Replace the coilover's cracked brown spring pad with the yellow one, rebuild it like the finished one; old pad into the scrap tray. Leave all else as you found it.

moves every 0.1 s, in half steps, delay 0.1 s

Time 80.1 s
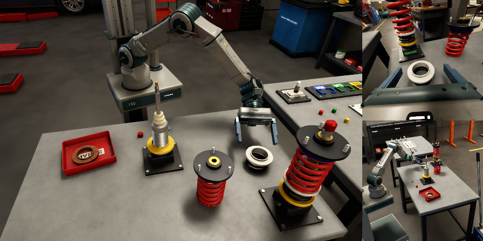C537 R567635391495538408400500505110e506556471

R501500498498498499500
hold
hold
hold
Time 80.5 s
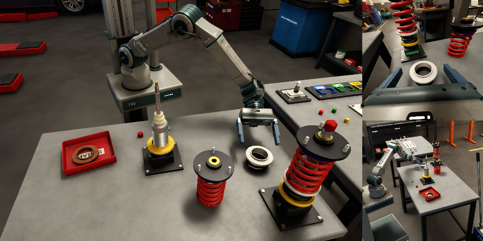C537 R568635391496537407400500504110e506557471

R498498499
hold
hold
R498498499
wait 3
R500526487
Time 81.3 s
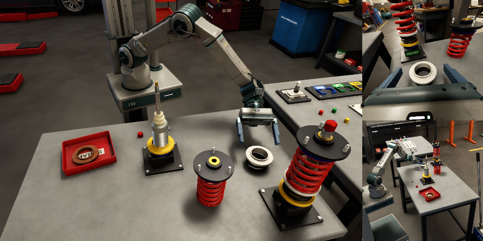C537 R568634391496537407400500504110e506557471

R500550475
R498566468
R499558472e511546474
R498550480
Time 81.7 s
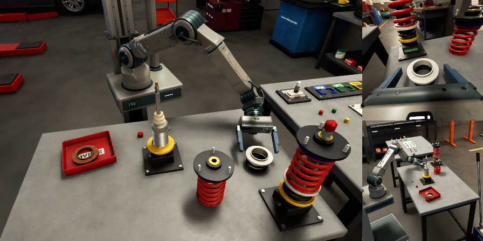C537 R568643387496537407400500505110e509563468

R499540485
R501522492
hold
hold
